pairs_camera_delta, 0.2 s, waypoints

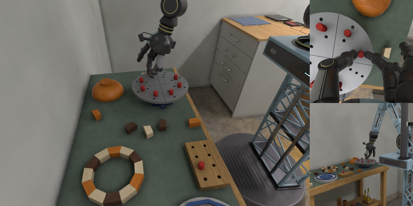R -18 -149 800, -32 75 57, -31 -66 69, 14, tips 0 -21 175, 30 100 173, 0 16 178, -30 100 174. Base. Camera 490, -1 -78 -63

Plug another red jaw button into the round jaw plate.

position x=+0 y=+3 z=+3 rotation rx=+0.0 ry=+0.0 rz=-0.1 grip=-13 thumb thumb_x=+0 thumb_y=+5 thumb_z=-2 index index_x=+0 index_y=+0 index_z=+0 middle middle_x=+0 middle_y=-7 middle_z=-3 ring ring_x=+0 ring_y=-2 ring_z=+0
